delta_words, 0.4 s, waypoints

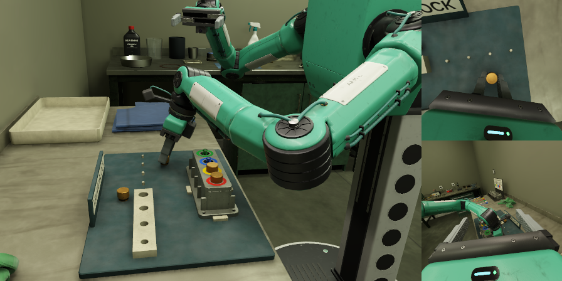R -40 62 1041, -16 13 -98, -99 -1 16, 110. L -107 383 861, -33 94 4, 16 1 99, 25. Camera 424, 1 36 93, 100 -3 0

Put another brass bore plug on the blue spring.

R right 0 tipaway 0 L right 30 up 60 near 30 close 24
